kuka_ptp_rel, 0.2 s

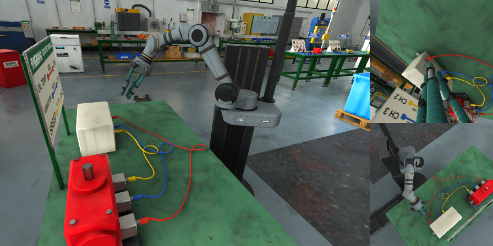R joints 46 61 27 86 15 55 13, 127 -625 171, 24 -47 -85, -42 74 -53, 28. Torso joints 661. Base. Camera 1120 -276 539, -89 -3 -45, -6 100 6

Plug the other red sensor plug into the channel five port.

END
